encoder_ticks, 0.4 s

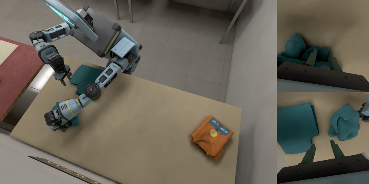R joints 132 8 -81 95 -85 96 -25, 462 41 216, 13 5 -99, 92 37 14, 50. L joints 112 8 -81 28 79 -86 -83, 703 192 20, 1 -1 -100, 97 -22 2, 37. Torso joints 364. Base. Camera 565 853 1239, -32 -32 -89, -66 75 -3
3548,2141,1123,3125,1082,3143,1768,50,3321,2143,1130,2372,2951,1073,1101,37,364,0,0,2048

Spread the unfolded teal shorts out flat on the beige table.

3548,2141,1123,3125,1082,3143,1768,50,3320,2143,1131,2371,2951,1073,1101,34,364,0,0,2048
